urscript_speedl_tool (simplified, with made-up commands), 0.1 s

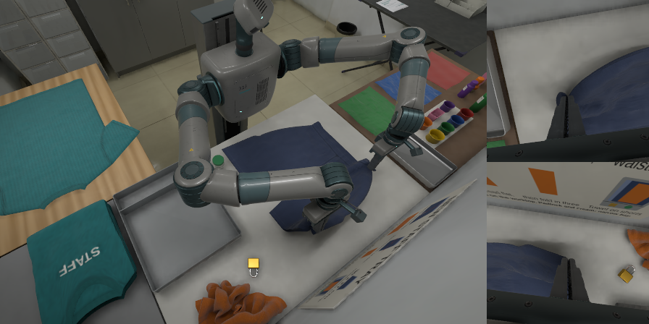R 247 764 222, 10 98 -15, -83 0 -55, 3. L 522 823 486, 3 100 -5, -84 -1 -55, 3. Base. Camera 1715, 1 85 52, 100 -1 0

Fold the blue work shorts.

right: speedl(in_tool([-0.097, 0.004, -0.103, 0.00, 0.00, 0.00]), a=5)
right: rq_move(254)
left: speedl(in_tool([-0.033, 0.002, -0.032, -0.01, 0.07, 0.01]), a=5)
left: rq_move(252)
set_base([0.000, 0.000, 0.00])
